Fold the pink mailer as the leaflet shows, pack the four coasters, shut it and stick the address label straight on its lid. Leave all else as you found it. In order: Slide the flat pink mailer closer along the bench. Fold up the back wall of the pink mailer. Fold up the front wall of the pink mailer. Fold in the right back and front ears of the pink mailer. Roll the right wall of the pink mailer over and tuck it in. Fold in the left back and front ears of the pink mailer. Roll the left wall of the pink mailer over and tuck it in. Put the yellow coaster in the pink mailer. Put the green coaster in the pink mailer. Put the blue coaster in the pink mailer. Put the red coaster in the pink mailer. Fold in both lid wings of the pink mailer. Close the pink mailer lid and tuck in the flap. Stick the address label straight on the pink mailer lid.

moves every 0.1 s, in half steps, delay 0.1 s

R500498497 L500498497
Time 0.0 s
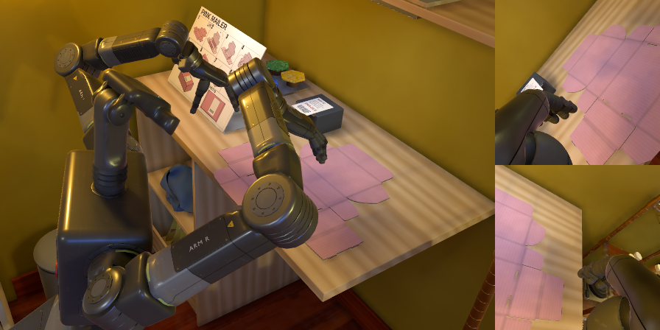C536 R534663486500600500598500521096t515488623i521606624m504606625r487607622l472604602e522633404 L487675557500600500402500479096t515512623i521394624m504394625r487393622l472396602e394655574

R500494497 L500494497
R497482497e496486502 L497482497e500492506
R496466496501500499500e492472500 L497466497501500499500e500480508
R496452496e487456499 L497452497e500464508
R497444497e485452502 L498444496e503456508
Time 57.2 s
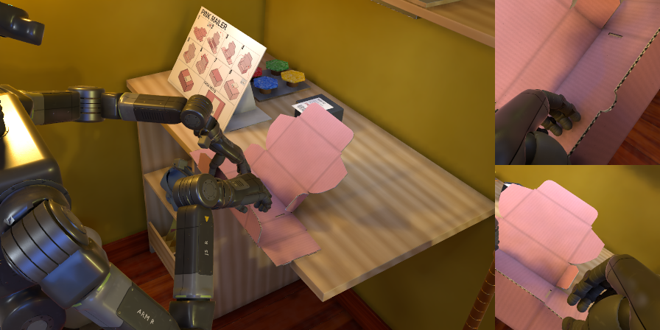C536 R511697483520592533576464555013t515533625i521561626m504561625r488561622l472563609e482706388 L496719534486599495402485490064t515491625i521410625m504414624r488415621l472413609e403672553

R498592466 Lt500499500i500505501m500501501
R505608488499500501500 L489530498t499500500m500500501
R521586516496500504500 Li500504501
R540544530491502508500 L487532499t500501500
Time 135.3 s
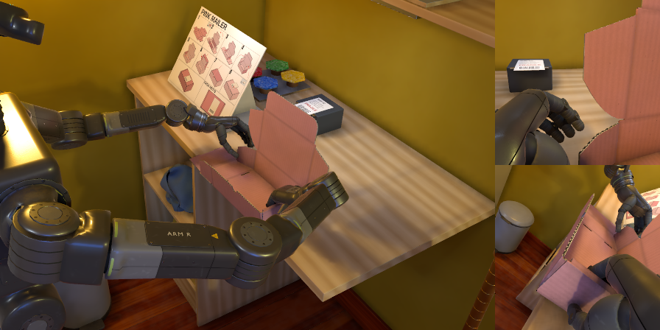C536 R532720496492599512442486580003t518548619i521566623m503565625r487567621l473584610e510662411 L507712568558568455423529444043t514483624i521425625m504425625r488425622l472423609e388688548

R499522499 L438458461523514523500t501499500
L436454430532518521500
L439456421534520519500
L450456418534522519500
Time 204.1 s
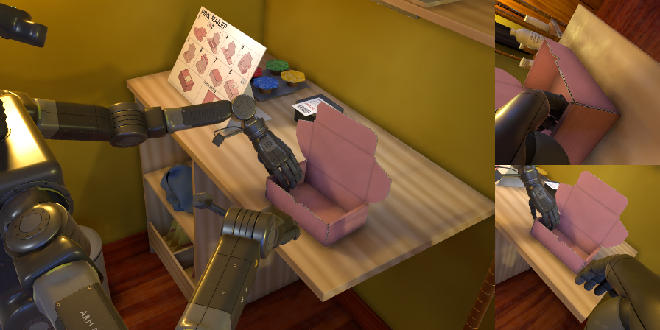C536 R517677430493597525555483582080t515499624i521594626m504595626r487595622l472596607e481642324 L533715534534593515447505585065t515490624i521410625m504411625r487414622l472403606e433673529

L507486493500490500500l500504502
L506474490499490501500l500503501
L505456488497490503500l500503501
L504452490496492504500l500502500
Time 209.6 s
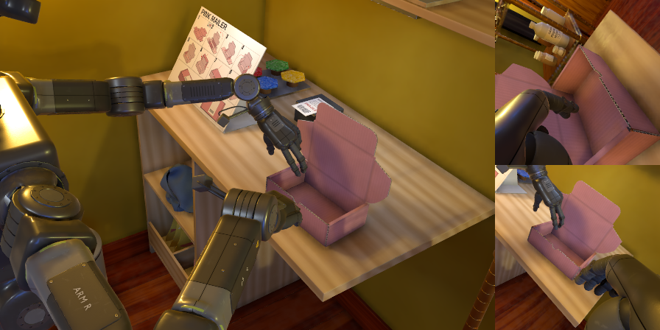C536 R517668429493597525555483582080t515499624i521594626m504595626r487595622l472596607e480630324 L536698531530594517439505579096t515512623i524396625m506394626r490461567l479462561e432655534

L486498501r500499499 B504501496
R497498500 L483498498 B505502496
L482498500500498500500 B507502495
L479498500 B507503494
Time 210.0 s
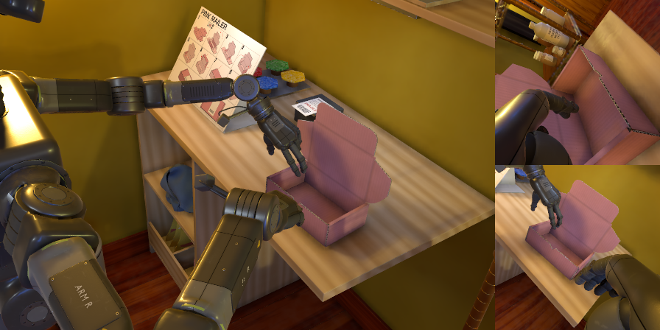C536 R518668430493597525556483581080t515499624i521594626m504595626r487595622l472596607e480630325 L535698531530594517439505579096t515512623i524396625m506394626r490460566l479461560e432657537

L477496501499496499500 B508503493
L473498500 B509503492
L472498499500496500500 B510503492
L472498499500496500500e473504524 B510504491
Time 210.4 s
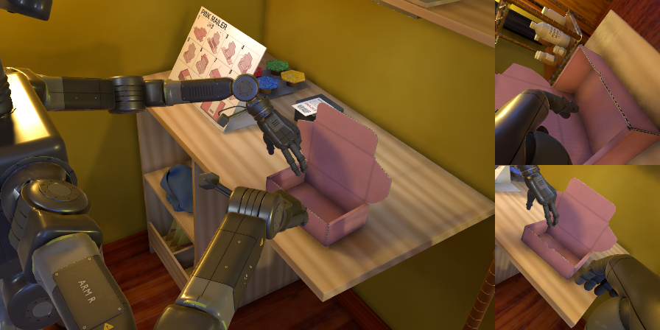C536 R520668430494597525558483580080t515499624i521594626m504595626r487595622l472596607e480630326 L536698531530594517439506579096t515512623i524396625m506394626r490460566l479461560e432659543

L469496499500496500500 B510504490
L466498499499496501500 B511504490
L464498498499496501500 B512504489
L465498501500494500500 B513505489
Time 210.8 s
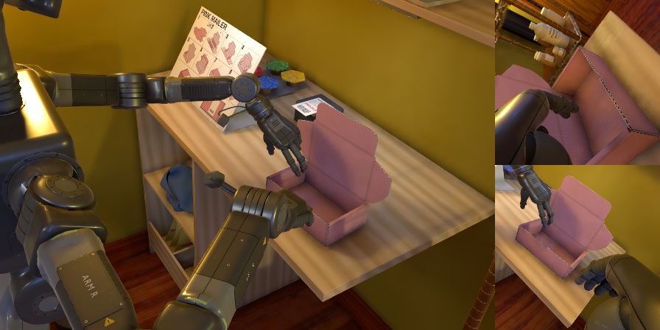C536 R523668431495597525560483578080t515499624i521594626m504595626r487595622l472596607e480630327 L535698531530594517439505579096t515512623i524396625m506394626r490460566l479461560e432660551

L463498499500494500500 B514505488
L460498499500494500500 B515505488
L457500500 B515505487
L457498500500496500500 B515505486
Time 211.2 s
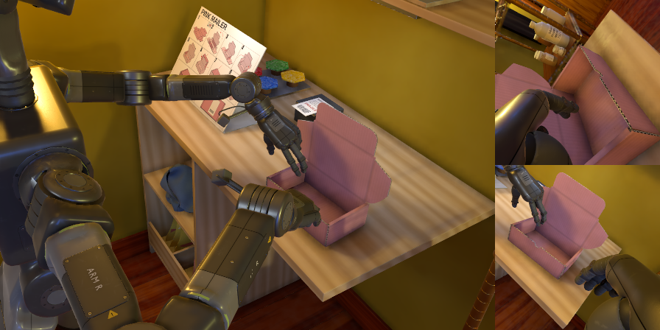C536 R526668431496597525562483576080t515499624i521594626m504595626r487595622l472596607e480630330 L536698531530594517439505579096t515512623i524396625m506394626r490460566l479461560e433662558

L456496498500494500500 B515505486
L454498497500492500500 B516505486
L453498498500494500500 B516506486
L455498500500494500500 B516506485
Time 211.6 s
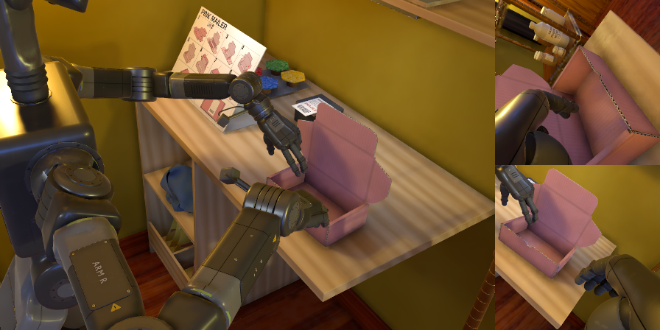C536 R530668431497597526565483574080t515499624i521594626m504595626r487595622l472596607e480630332 L536698530530594517439505579096t515512623i524396625m506394626r490460566l479461560e435664567

L453498501499494501500 B517506485
L453498498499494501500 B517506485
L453498498500494500500 B517506485
L453500498500494500500 B517506485
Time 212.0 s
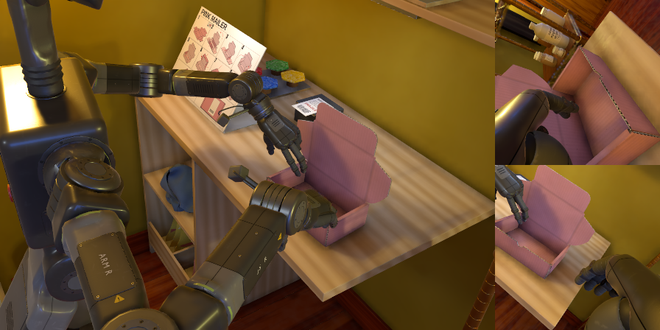C536 R534668432498597526569483571080t515499624i521594626m504595626r487595622l472596607e480630334 L535698530530594517439505579096t515512623i524396625m506394626r490460566l479461560e439664575

L450498499500494500500e463498521 B518506485
L452498500500494500500e466496520 B518506485
L453500498499494501500e464498519 B517506484
L452500497500492500500e467500516 B517506484
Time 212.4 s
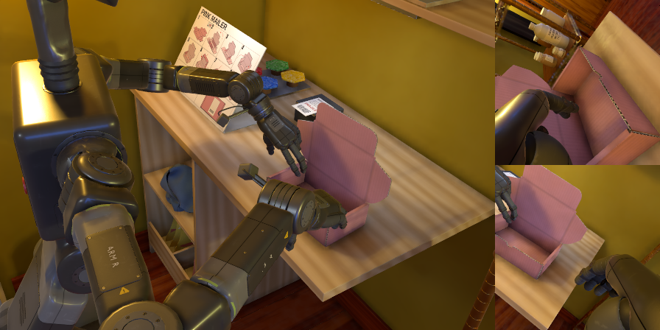C536 R539668432499597526572483568080t515499624i521594626m504595626r487595622l472596607e480630337 L535698530530594517440505579096t515512623i524396625m506394626r490460566l479461560e442664583

L453498498500492500500 B517506485
L450498499500494500500 B517506485
L453498498499494501500 B517506485
L455498500500494500500 B517506485
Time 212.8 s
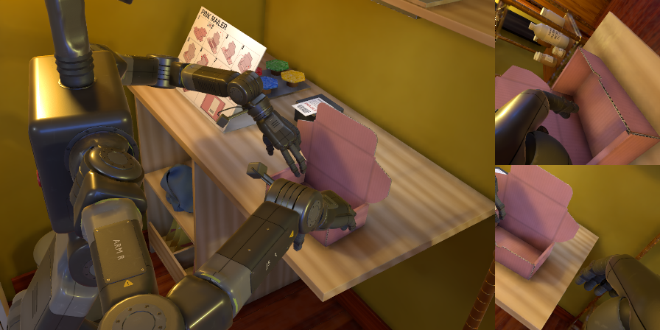C536 R543668432500597526575483564080t515499624i521594626m504595626r487595622l472596607e480630339 L535698530530594517439505579096t515512623i524396625m506394626r490460566l479461560e447665590

L456500498500494500500 B517506486
L457500500500494500500 B516505486
L457498500499494501500 B515505486
L459498498500494500500 B515505486
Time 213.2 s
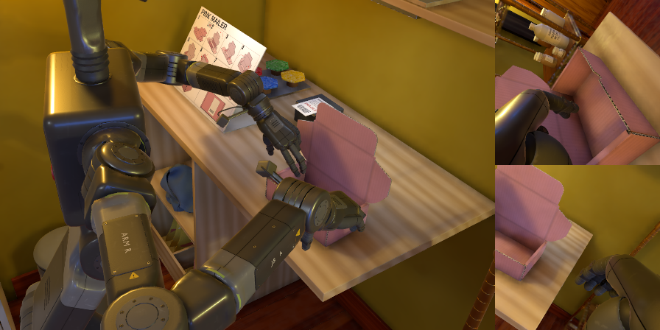C536 R547668432501597526577483561080t515499624i521594626m504595626r487595622l472596607e480630342 L535698530530594517439505579096t515512623i524396625m506394626r490460566l479461560e452665596

L459498498500494500500 B515505487
L460498499 B515505488
L463498499500496500500 B514505488
L465498501500496500500 B513505488
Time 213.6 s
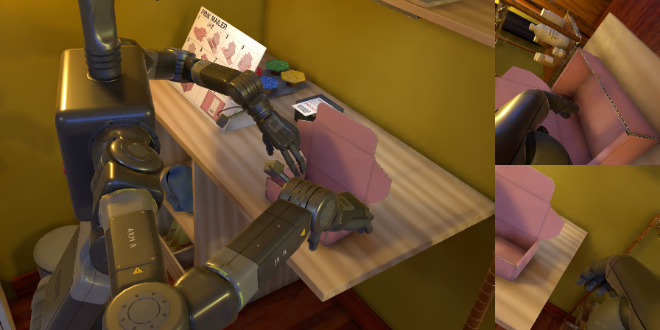C536 R550668431502597526579483558080t515499624i521594626m504595626r487595622l472596607e480630344 L535697530530594517440505579096t515512623i524396625m506394626r490460566l479461560e458665601

L466500499500494500500 B512505489
L467500500 B512504490
L469498499500496500500 B511504490
L472498499500496500500 B511504491
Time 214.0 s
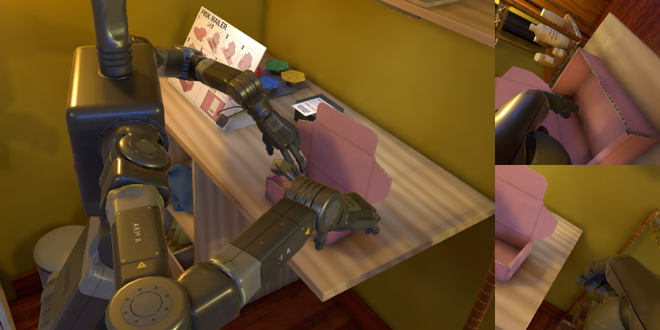C536 R553668431503597526581483556080t515499624i521594626m504595626r487595622l472596607e481630346 L535698530530594516440506580096t515512623i524396625m506394626r490460566l479461560e462665605

L474498499500496500500 B510504491
L475500501500496500500 B509503492
L477500501 B508502493
L479500500500498500500 B507502494
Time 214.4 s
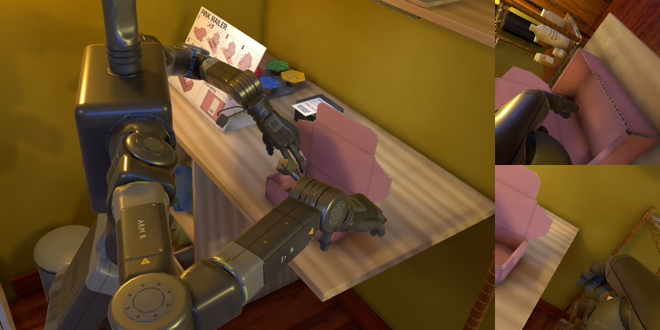C536 R556668431503597526582483554080t515499624i521594626m504595626r487595622l472596607e481630347 L535698530530594517439506579096t515512623i524396625m506394626r490460566l479461560e467665608

L483498498500498500500 B506502494
L484498499 B506502495
L486498501500498503500 B505502496
L489500501 B504502497
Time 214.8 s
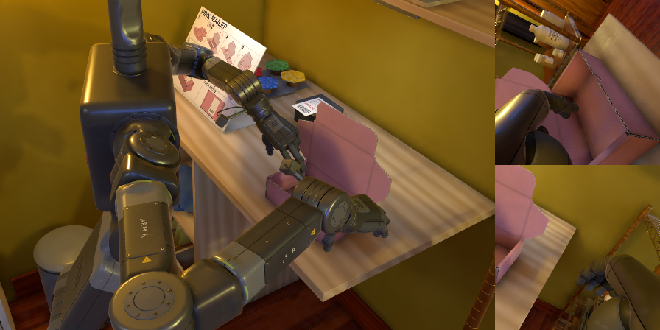C536 R557668430504597526583483553080t515499624i521594626m504595626r487595622l472596607e481630348 L535697530531594516440506580096t515512623i524396625m506394626r490460566l479461560e469665610

L492500500500498500500 B503501497
hold
L496498502 B501501499
L502498504500498500500
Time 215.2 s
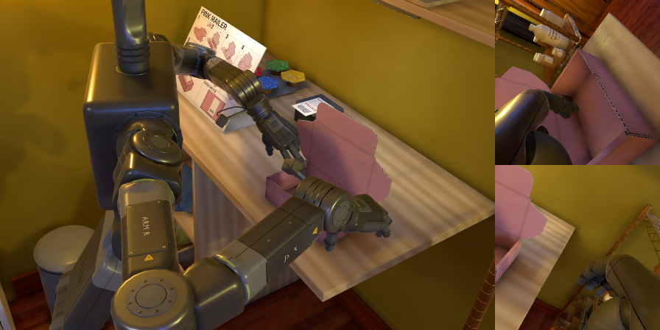C536 R558668430504597525584483552080t515499624i521594626m504595626r487595622l472596607e482630349 L535698530530594517439505579096t515512623i524396625m506394626r490460566l479461560e471665611

L505498510 B500501498
L509500511 B499500497
L506498508500498500500 B498501495
L503498505 B496502494
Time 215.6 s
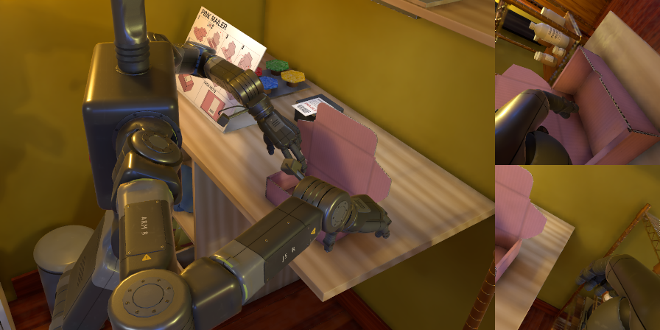C536 R557668430504597525584483552080t515499624i521594626m504595626r487595622l472596607e481630349 L536698531530594517439505579096t515512623i524396625m506394626r490460566l479461560e471664611

L503498505500496500500 B496503492
L503498508500496500500 B495503491
L505498510500494500500 B495503489
L506500511500494500500 B493504487
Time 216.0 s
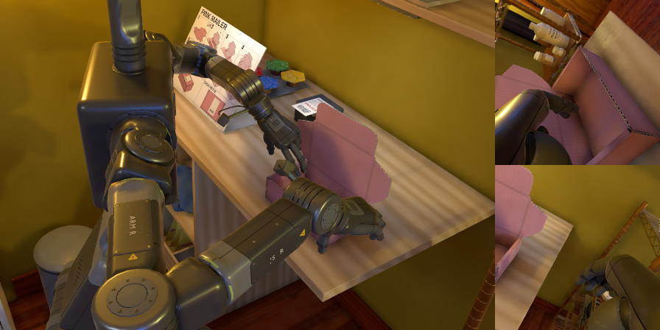C536 R554668428505597525585483550080t515499624i521594626m504595626r487595622l472596607e476630349 L535698531530594517439505579096t515512623i524396625m506394626r490460566l479461560e472664612

L506500511500494500500 B493505485
L506500514500494500500 B492505484
L505498515500492500500 B492505483
L508498515500492500500 B491506482
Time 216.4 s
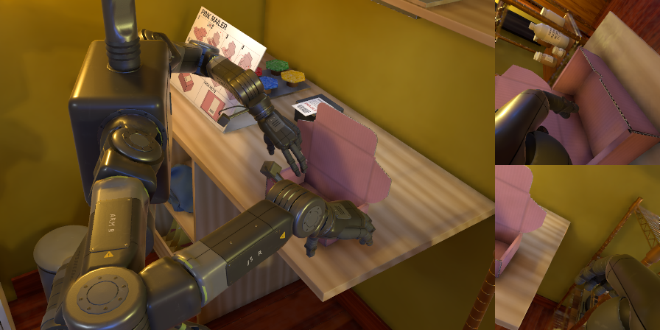C536 R548668425506597525587483545080t515499624i521594626m504595626r487595622l472596607e465630350 L535698531530594517439505579096t515512623i524396625m506394626r490460566l479461560e474664613

L508498515500492500500 B491507481
L509500516500490500500 B490507480
L510500519500490500500 B489507478
L509500516500490500500 B489507477
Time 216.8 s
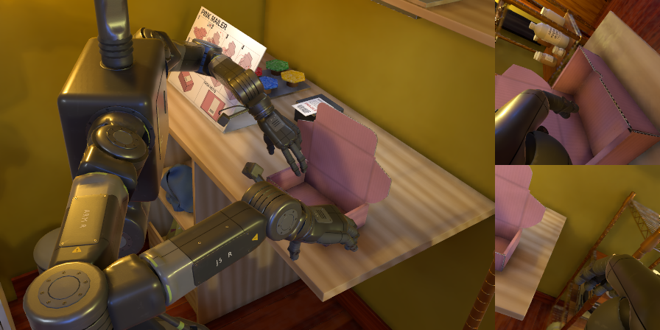C536 R541668422507597525590483541080t515499624i521594626m504595626r487595622l472596607e456630351 L535698531530594517439505579096t515512623i524396625m506394626r490460566l479461560e476663614

L511498518500490500500 B489507476
L511498518500490500500 B489508476
L512498519500490500500 B488508476
L511500521500488500500 B488508475
